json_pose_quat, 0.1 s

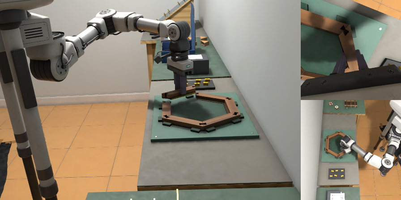R 659 -192 883, 0 0 -100, 10 100 0, 29. Camera -61 -1130 1327, 49 79 -38, 83 -55 -7
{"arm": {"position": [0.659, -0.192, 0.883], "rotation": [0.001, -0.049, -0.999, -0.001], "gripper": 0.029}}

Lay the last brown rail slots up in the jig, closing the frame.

{"arm": {"position": [0.659, -0.193, 0.878], "rotation": [0.001, -0.050, -0.999, -0.001], "gripper": 0.018}}
